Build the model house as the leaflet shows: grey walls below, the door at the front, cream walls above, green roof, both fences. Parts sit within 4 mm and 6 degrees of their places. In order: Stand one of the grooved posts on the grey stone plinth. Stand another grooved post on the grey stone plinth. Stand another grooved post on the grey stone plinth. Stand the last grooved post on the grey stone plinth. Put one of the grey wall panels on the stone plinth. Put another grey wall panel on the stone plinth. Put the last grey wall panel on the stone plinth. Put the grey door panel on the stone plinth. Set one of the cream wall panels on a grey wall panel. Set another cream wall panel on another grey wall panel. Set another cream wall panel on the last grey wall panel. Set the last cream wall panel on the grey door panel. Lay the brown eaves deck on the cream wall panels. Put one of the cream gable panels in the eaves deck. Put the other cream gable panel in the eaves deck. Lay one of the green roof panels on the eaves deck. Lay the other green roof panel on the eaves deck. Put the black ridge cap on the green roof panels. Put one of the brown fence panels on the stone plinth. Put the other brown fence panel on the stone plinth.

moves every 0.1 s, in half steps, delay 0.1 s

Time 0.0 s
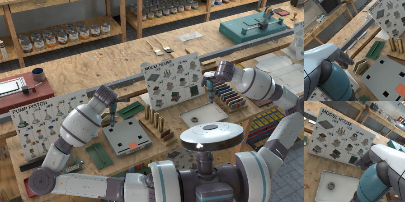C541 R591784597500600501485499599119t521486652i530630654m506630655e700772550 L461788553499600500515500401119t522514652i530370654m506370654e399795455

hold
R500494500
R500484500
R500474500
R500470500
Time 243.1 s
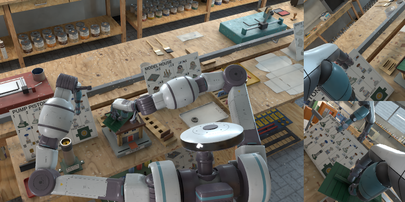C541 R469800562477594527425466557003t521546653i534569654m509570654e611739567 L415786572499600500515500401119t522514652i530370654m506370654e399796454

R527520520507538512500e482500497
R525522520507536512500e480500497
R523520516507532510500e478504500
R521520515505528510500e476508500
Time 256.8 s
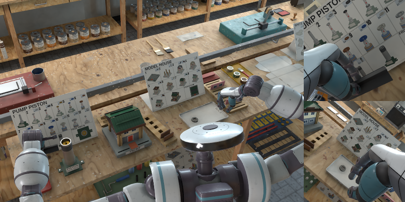C541 R616801584501600502437499578017t521540653i534577654m509577654e730776511 L369834539497600504544505410005t521456653i534431655m509429654e406798402

L575448563500498500500
L577452563e484490557
L579456563e482490561
L581456563500498500500e484486563
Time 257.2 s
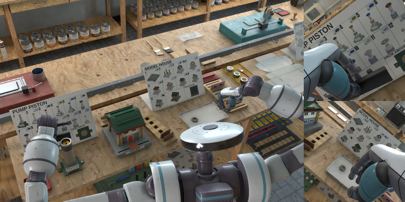C541 R616801584501600502437499578017t521540653i534577654m509577654e730777511 L386824552497600505545505411005t521456653i534431655m509429654e402795413

L584456558e484482565
L586456554
R500500500 L588456550
L589456546500498498500
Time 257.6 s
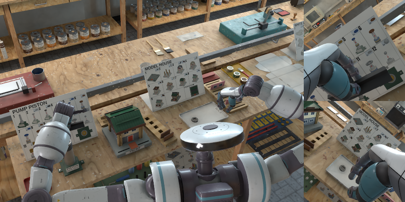C541 R616801584501600502437499578017t521540653i534577654m509577654e730776511 L404814564497600505546506411005t521456653i534431655m509429654e399791427

L591456544
L593456540500498500500
L595456536
L598456531e503470570
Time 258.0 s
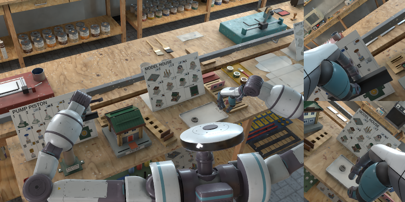C541 R616801584501600502437499578017t521540653i534577654m509577654e730776511 L423805572497600505547506412005t521456653i534431655m509429654e398787442

L598456527500498500500
L600456523
L600460519
L602462519498498500500
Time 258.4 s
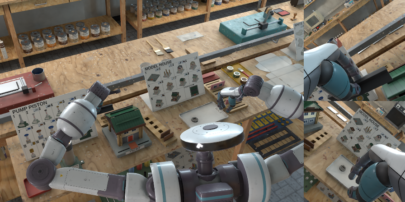C541 R616801584501600502437499578017t521540653i534577654m509577654e730776511 L444796577497600506548506413005t521456653i534431655m509429654e400780457

L603468517e518458579
L608482519
L603496517500498500500
L585522516
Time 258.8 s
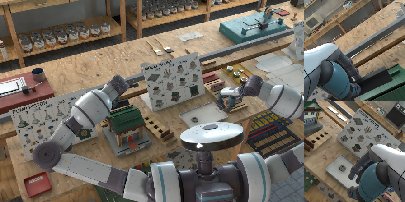C541 R616801584501600502437499578017t521540653i534577654m509577654e730776511 L467792580496600505550506414005t521456653i534431655m509429654e404773474

L561542512t503487496
L534552506e505506520
L514550501e500506502
L504534500e500508500
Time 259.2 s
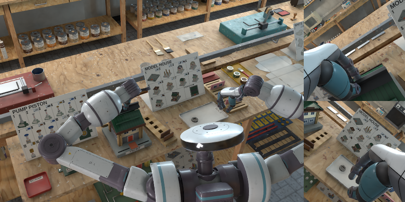C541 R616801584501600501437499578017t521540653i534577654m509577654e730777511 L475802582496600505550506414005t521456653i534431655m509429654e406773480

L502520500e498508498
L500508500
hold
hold
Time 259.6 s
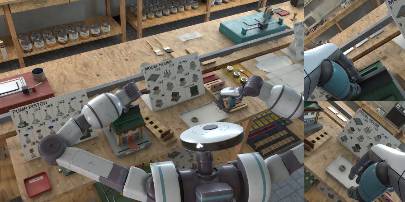C541 R616801584501600502437499578017t521540653i534577654m509577654e730776511 L476805582497600505550506414005t521456653i534431655m509429654e405774480

L500504496502500500500
L498510494506500498500
L498512494
L500510498
L500508500
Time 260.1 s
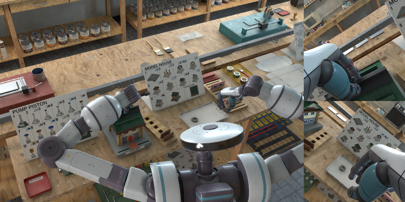C541 R616801584500600502437499578017t521540653i534577654m509577654e730776511 L475806581498600508550508414005t521456653i534431655m509429654e404776477

L500506502
hold
L500500500
hold
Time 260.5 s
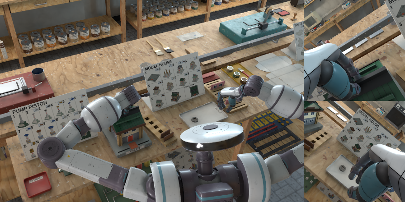C541 R616801584500600502437499578017t521540653i534577654m509577654e730776511 L475807581498600508550508414005t521456653i534431655m509429654e404776477

hold
Lt503490497i499505498m499504498
L500498500t501497499i500502499m500501499
Lt500501500i500499500m500499500
hold
Lt500501500i500499500m500499500
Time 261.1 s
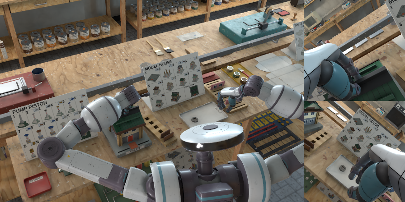C541 R616801584501600502437499578017t521540653i534577654m509577654e730776511 L475807581498600508550508414008t521458653i534430655m509428654e404776477

Li500499500m500499500
Lt500503500i500497500m500497500
Lt500505500i500493500m500495500
Lt500504500
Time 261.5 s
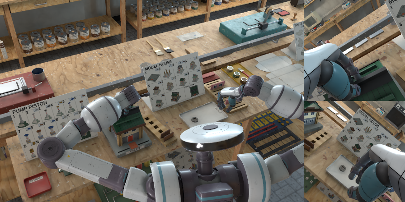C541 R616801584501600502437499578017t521540653i534577654m509577654e730776511 L475807581498600508550508414012t521459653i534428655m509426654e404776477

Lt500501500
Rt500499500
Rt499493502i499509503m499495496 Li500500499
Rt499476503i496527504m498482480
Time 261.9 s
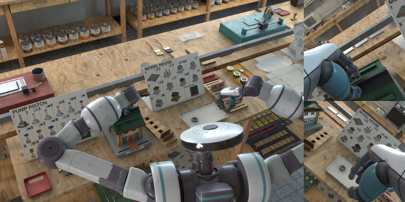C541 R616801584501600502437499578019t521538653i534579655m509576653e730776511 L475807581498600508550508414019t521461653i534422655m509423654e404776477

Rt500462501i493540501m499479460
Rt501459498i490539496m500485455
Rt501470496i491527494m501495466
Rt500482496m501499482
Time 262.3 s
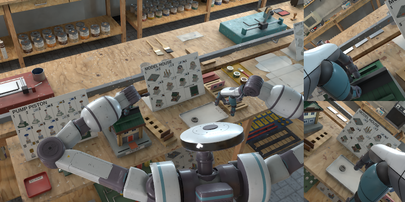C541 R616801584500600502437499578074t521495654i524624654m508554605e730776511 L475807581498600508550508414018t521461653i534423654m509423654e404776477

Rm501498492
Rt500496499m500500494
Rm500501495
hold
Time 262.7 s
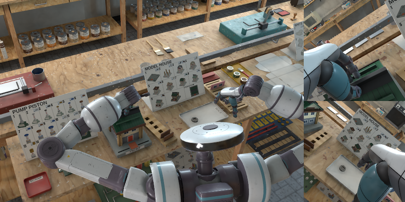C541 R616801584500600502437499578085t521486652i522629653m508554594e730776511 L475807581498600508550508414018t521461653i534423654m509423654e404776477

hold
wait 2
R490504499500494500500t500509502i500490502 L500496500
R480508497502488500500t500513502i500488502 L500488500
R468514494506482500500t500515501 L500480500
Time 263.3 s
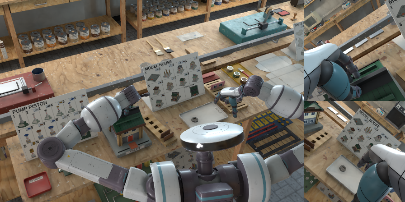C541 R615802584500600502435499576079t521490653i522624654m508555593e730776512 L476806581498600508550508414018t521461653i534423654m509423654e404776478

R459518493508478499500t500505500i500493500 L500474500
R451522491508472499500t500503500i500495500e487490521 L496466498500504500500
R445524492508468499500t500502500e482492529 L490460499498508500500
R439524490510464499500t500509501i500494501m500500498e478496536 L480456497498514500500
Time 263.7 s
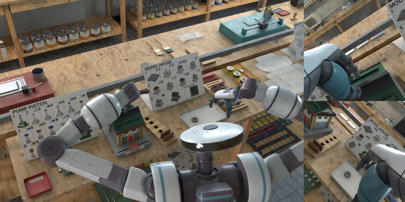C541 R606806583501600507422496563064t521500653i522614654m508555593e727775517 L475800581498600507548508413018t521461653i534423654m509423654e405774477

R435526488510464499500t499500500i500499500m500499500e481500537 L470452498496520498500
R435528488510464499500t500499500i500501500m500500501e477498540 L462452497494524498500
R437528490510462499500m500500501e477500540 L460452495496526498500
R437528490510462501500e471502542 L462460495496526498500
